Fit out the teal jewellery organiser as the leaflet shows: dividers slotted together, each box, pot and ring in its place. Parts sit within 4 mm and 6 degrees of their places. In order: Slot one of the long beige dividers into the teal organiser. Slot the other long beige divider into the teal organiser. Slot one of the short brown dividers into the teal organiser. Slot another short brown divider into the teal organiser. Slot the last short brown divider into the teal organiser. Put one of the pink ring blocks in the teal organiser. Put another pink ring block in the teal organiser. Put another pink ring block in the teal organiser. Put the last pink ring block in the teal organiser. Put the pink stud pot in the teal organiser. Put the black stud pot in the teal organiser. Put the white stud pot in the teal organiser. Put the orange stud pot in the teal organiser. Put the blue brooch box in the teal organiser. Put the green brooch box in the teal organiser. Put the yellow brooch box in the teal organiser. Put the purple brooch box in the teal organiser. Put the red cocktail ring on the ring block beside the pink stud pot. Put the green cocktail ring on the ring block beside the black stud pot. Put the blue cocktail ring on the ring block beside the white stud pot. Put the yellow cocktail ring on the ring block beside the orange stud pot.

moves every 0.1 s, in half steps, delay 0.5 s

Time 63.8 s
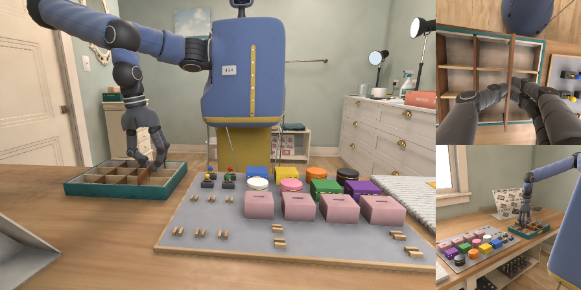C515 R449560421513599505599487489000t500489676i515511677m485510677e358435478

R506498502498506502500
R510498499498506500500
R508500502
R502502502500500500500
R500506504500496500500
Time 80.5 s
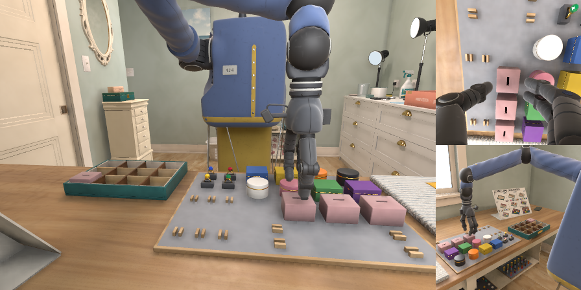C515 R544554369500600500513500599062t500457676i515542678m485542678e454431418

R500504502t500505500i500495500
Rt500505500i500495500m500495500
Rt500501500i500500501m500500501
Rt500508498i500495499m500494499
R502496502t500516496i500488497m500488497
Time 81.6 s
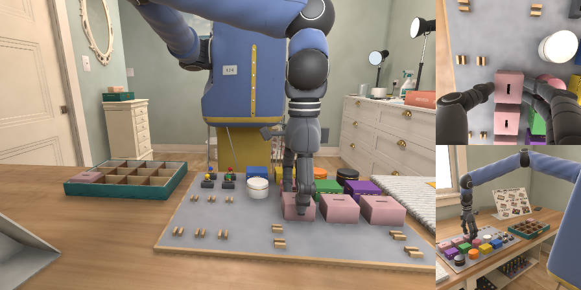C515 R543561368500600500514500599051t500463676i515537678m485537678e454435417

R410484531498500504500e421480523
R404494532498500504500e417486525
R402500534498500504500e417492527
R404500536498500504500e420494529
R404498536498500504500e420492533
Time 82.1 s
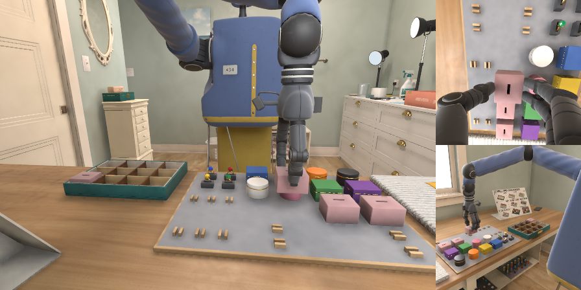C515 R535546372498600499514501599051t500463676i515537678m485537678e445423422

R404500534498500506500e422492535
R402502534498500506500e422498537
R404500534498500504500e420498541
R404500536498500504500e421496545
R404500536498500506500
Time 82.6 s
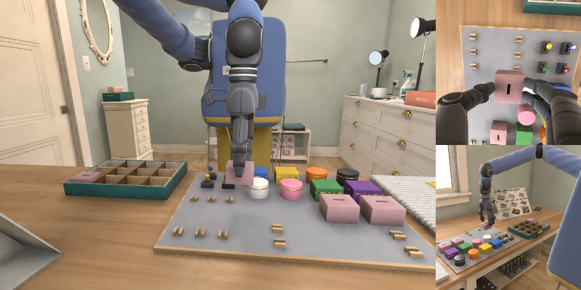C515 R507545381495600496513505599051t500463676i515537678m485537678e421419431

R404500534496500506500
R402498534
R402498536498502504500e425502559
R402500534498502506500e431500558
R404500534498500506500e431506560
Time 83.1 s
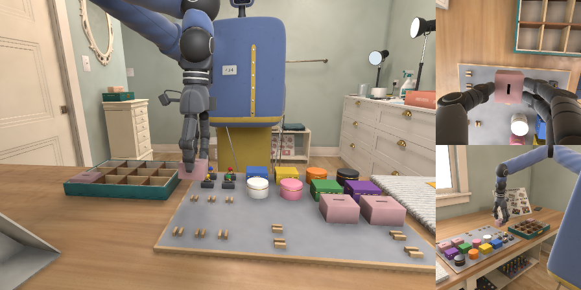C515 R480546390492599493513508599051t500463676i515537678m485537678e399418443

R404498534496500506500e428510566
R404500536496500506500e430516568
R406500536e436514570
R416500529498500504500e442514566
R429502524498500504500e453518555
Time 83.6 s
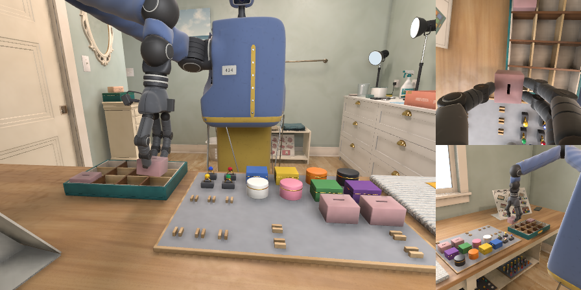C515 R452547400488599490513511599051t500463676i515537678m485537678e378418460

R451508519498502504500e468518536
R473512512
R488512505
R496508502500500502500
R500502502
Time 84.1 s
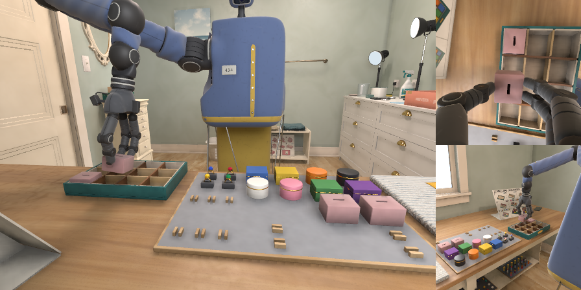C515 R427548408485598488512514598051t500463676i515537678m485537678e362422479

R502500502
hold
R502498502
hold
hold
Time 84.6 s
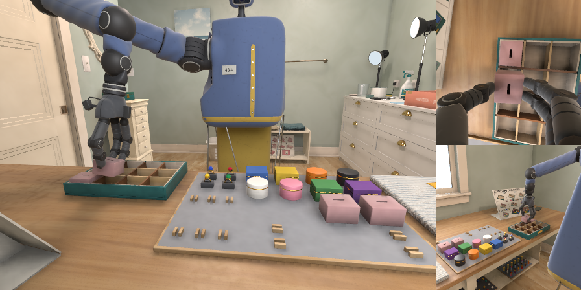C515 R423551410484598488513515598051t500463676i515537678m485537678e359424481

hold
R500502500500498500500
R498508500
R498514500
R502514502
R506508504502500498500
R508500506504500496500
R502502502509500487500
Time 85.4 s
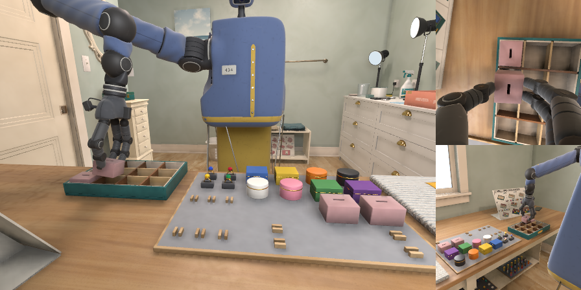C515 R423552410484598488512515598051t500463676i515537678m485537678e359424481

R494506496515500481500
R490514495515500481500
R492518494513500483500
R496516496507500490500e494518502
R500514498t500516496i500487497m500487497e500508498
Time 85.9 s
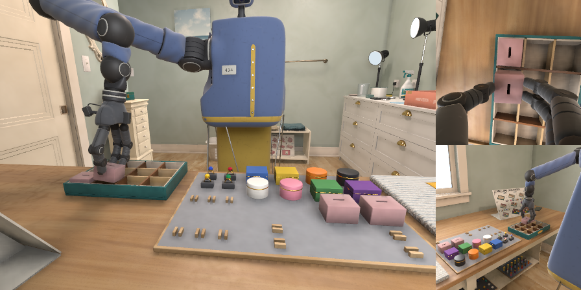C515 R423555410485598489512513598051t500463676i515537678m485537678e359427480

Rt500506499i500496499m500495499
Rt500499500i500501500m500501500
R500496502t500498500i500502500m500502500
Rt500497500i500503500m500503500
Rt500497500i500503500m500503500
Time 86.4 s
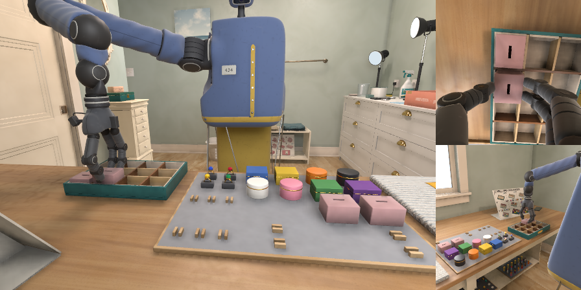C515 R421560409500600501513499599051t500463676i515537678m485537678e355432483

hold
Rt500498500
hold
hold
R504480502
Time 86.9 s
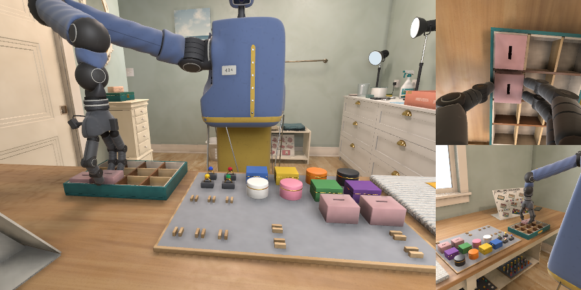C515 R421561409500600500513500599057t500460676i515540678m485540678e355432483

R510462499t500499500i500501500m500501500
R534456492
R561462484
R585478477e547480439
R597492474e556484429
R601498474e562490426
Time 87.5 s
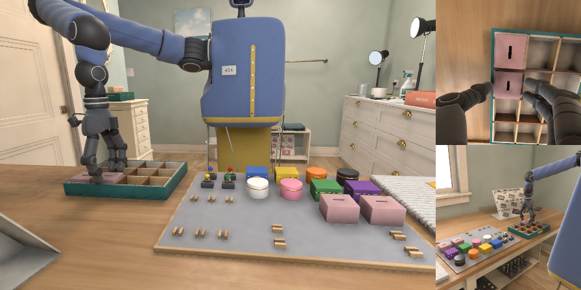C515 R421558409500600500513500599061t500458676i515541678m485541678e355431484

R603496474
R603496474
R603498474
R603498474e570500436
R603498474e571498440
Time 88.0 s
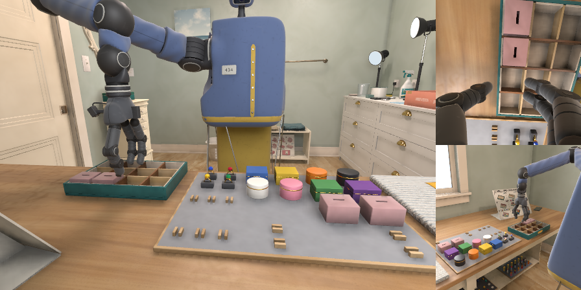C515 R444552402500600501513499599062t500457676i515542678m485542678e369425467

R603496474e573502442
R601496474e575506443
R601498474e577508447
R603498474e579508449
R603498474e581508453
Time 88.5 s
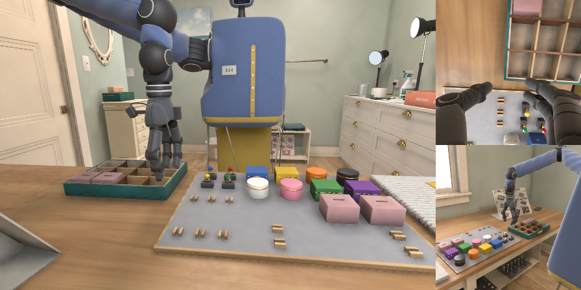C515 R472552393500600501513499599062t500457676i515542678m485542678e389424448

R603496472e583510455
R601498474e584512459
R603498474e584510463
R603498474e588514465
R603496474e590514469
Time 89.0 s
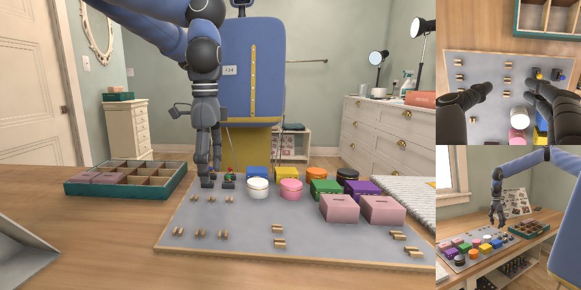C515 R500552385500600501513499599062t500457676i515542678m485542678e412424433

R601498474e593514472
R603498474e593512476
R603498474
R601498474
R591498477
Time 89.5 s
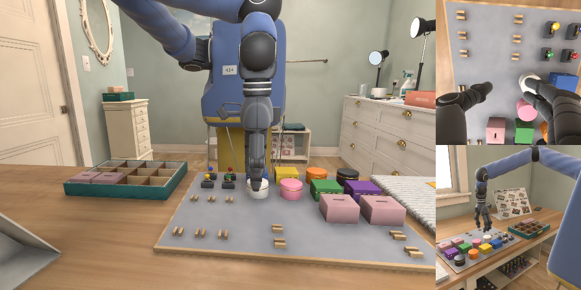C515 R527552377500600501513499599062t500457676i515542678m485542678e437426423

R577498479
R557498485
R542498492
R526498496
R514498499
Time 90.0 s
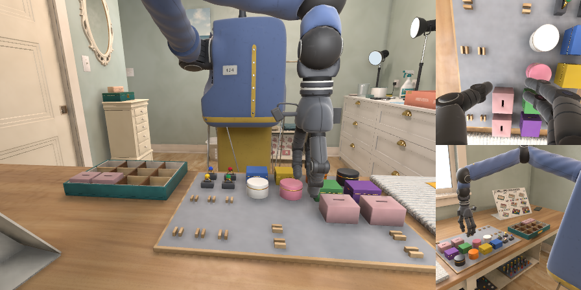C515 R554552369500600501513499599062t500457676i515542678m485542678e463429417

R508498500
R506498500
R504498502
hold
hold
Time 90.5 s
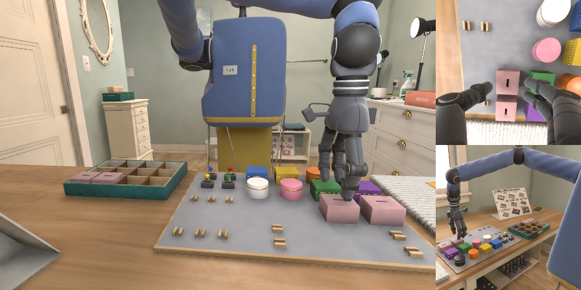C515 R564552366500600500513500599062t500457676i515542678m485542678e474431416

hold
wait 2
R500508502
R500520502
R500530500e508518496
R500532500
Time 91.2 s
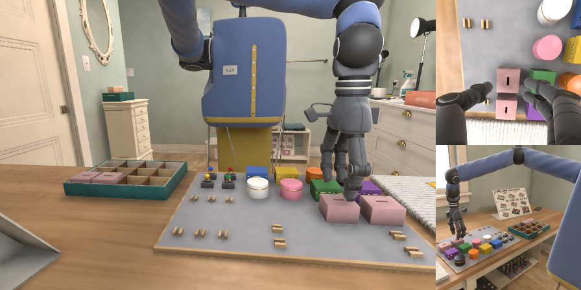C515 R565552366500600500513500599062t500457676i515542678m485542678e474431416

R500528500
R500520502t500504500i500496500m500496500
R500510502t500505500m500495500
R500504502t500505500i500496500
Rt500505500i500496500m500495500
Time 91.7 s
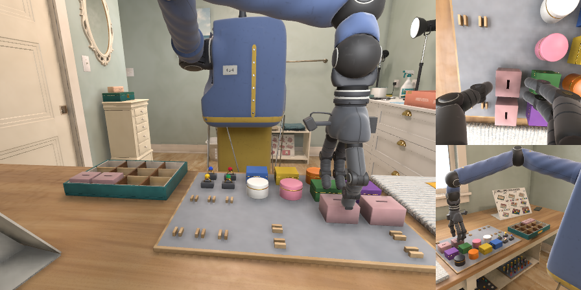C515 R565559366500600500513500599062t500457676i515542678m485542678e475434416

Rt500499500i500496500m500501500
Rt500504499i500497500m500497500
R502494502t500513497i500492498m500491498
R502480502t500521494i500486497m500484496
R500460502t500522494i500484496m500483496
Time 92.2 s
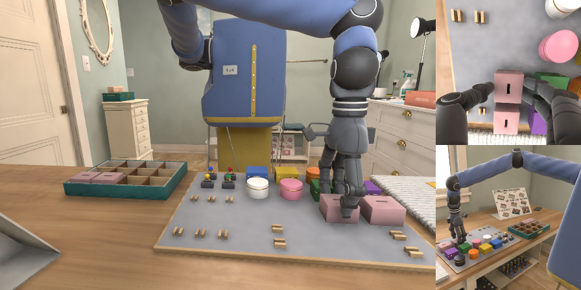C515 R565562366500600500513500599054t500461677i515538678m485538678e475437415

R498434502t500522494i500483496m500482496
R492420506
R459438516500500502500
R423464527498500504500e431466512
R404484532498500504500e415474513
R398496534498500504500e411484513
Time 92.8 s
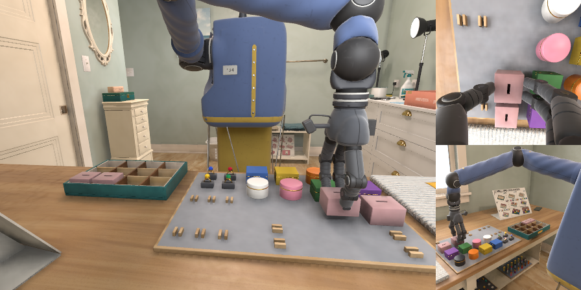C515 R564554366500600500513500599051t500463676i515537678m485537678e474432416

R400500534498500504500e411490515
R400500534498500504500e417492517
R400500534498500506500e417492521
R400500534498500506500e417494523
R402500536498500504500e417492527
